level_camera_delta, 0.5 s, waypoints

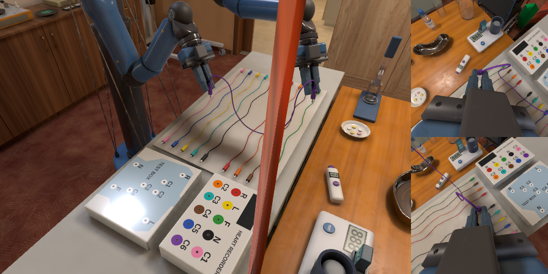R 1 433 724, 35 76 -54, -85 2 -53, 12. L 295 417 672, 14 77 -62, -99 5 -16, 12. Base. Camera 677, -1 66 75, 100 1 0

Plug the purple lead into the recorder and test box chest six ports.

R500500500500500500489 L500500500500500500489 B502477488
